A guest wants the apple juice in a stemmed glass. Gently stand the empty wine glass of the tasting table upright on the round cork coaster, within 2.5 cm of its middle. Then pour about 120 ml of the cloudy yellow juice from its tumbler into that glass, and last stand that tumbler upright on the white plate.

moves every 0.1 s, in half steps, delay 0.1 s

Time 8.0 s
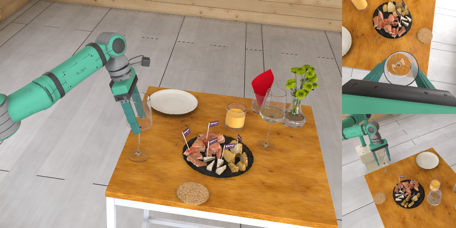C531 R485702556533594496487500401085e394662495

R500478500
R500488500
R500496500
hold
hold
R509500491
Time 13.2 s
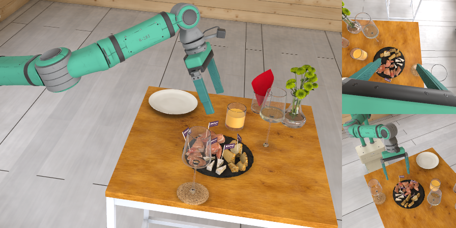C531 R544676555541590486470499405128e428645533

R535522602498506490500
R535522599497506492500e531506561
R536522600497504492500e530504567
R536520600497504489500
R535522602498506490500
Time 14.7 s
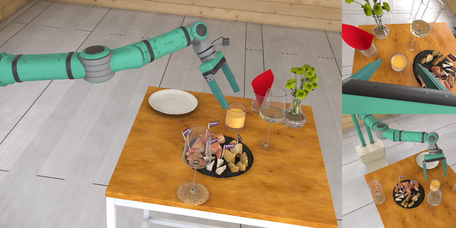C531 R568709616554581476459500409128e448662581

hold
hold
hold
R504512497
R507526495500500500486
R513546493
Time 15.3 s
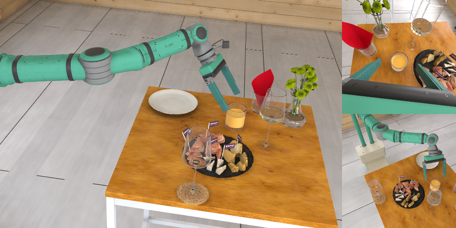C531 R568712615554581476459500409128e448664581

R517558493498500499474
R520568492
R519562494e502528517
R514548494
R509528496
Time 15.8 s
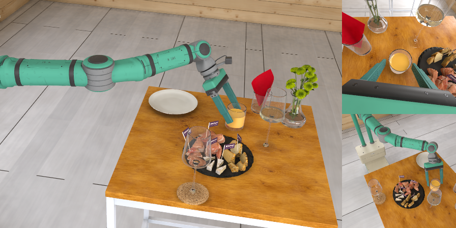C531 R572727613554580475459500409094e449672585

R505514498
hold
hold
hold
R498500499500500500492
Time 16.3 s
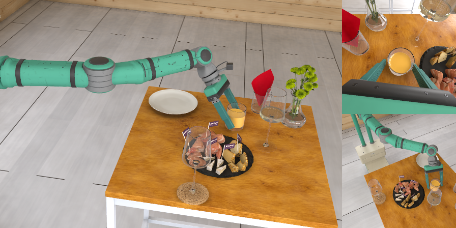C531 R574731613554580475459500409094e449674586

hold
R500500500500500500492
R502500501500500500491
hold
hold
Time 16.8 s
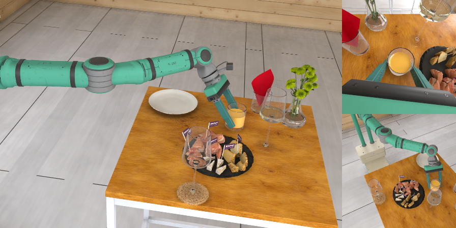C531 R574731612554580475459500409077e449674586

R500500500500500500492
hold
R500500500500500500492
hold
hold
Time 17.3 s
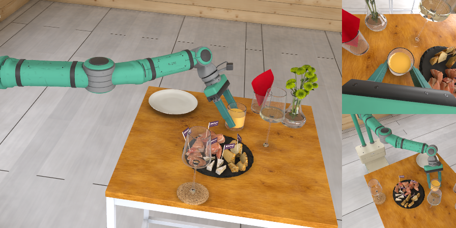C531 R574731612554580476459500409070e449674586

hold
R499492502
R499482502
R500468500
R501462498
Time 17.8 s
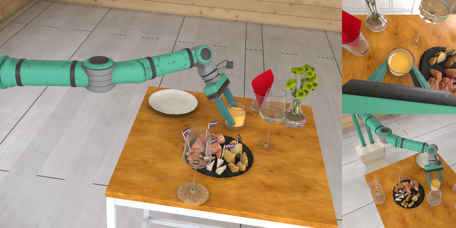C531 R574729613554580476459500409070e449674586

R500466500
R500474500
hold
R500494500
hold
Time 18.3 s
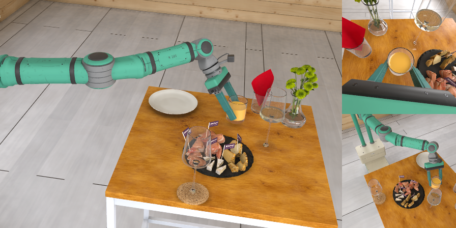C531 R574723613554580476459500409070e449670586

hold
R499484497
R499468497
R495448493
R491436486502502501500
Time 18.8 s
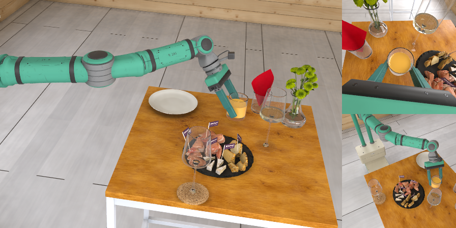C531 R573719612554580476459500409070e449669586

R483422464504508500500
R475420449507514499500e490452445
R465428428509518500500e486454423
R459440418511518501500e481464414
R454454406512520502500e477474405
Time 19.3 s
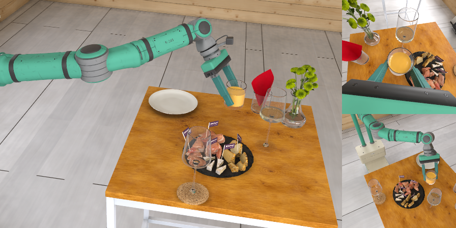C531 R567700600552582475450505414070e446658575

R452462405512520502500e473478403
R451470403511520501500e470482406
R449472402511520501500e465486410
R449472402511520501500e463488415
R452472401511520501500e462488422
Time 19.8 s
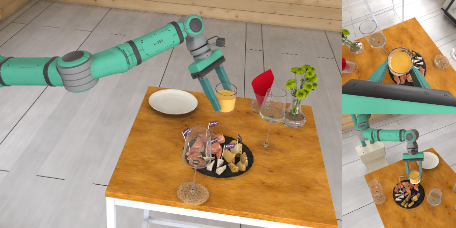C531 R554691574547585475435514425070e439653549

R451474403511520501500e459488427
R451472403511520501500e457490431
R453474404511520501500e457490435
R455476407511518501500e458492442
R462480422506512501500e462494451
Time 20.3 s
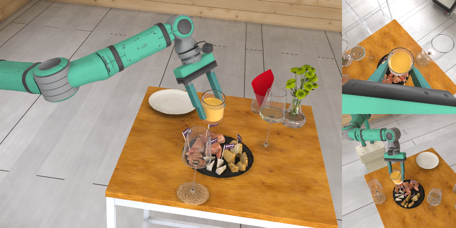C531 R541684548542587475423521440070e427650529

R469484437503508499500e470496462
R481488454e479496476
R487492469e486498484
R496496487500500500500e494498495
R498498495
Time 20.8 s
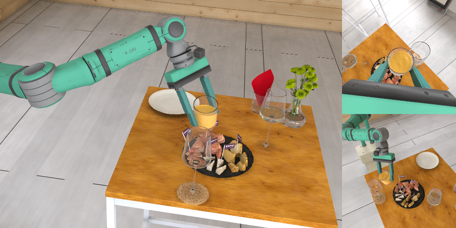C531 R535681535541588476420522444070e420650520

hold
R499496502500500500500
hold
hold
R500498500
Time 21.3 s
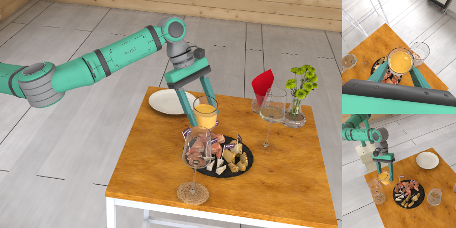C531 R535681535541588476420522445070e420649520

hold
hold
hold
hold
hold
